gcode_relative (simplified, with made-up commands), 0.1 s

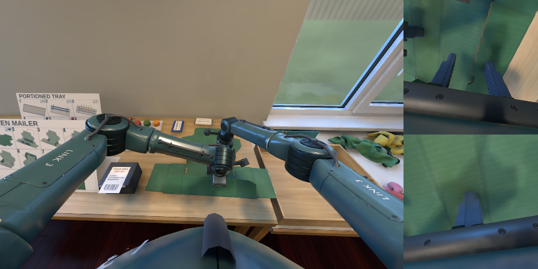R 588 -37 16, 3 17 -99, 100 2 3, 0. L 445 -33 57, 34 -1 -94, -94 -2 -34, 49. Base. Camera 109 7 575, 75 6 -66, 8 -100 0

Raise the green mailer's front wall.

T2 G91 G1 X-8.9 Y0.0 Z9.0 A-0.2 B2.8 C-0.1 S46.6
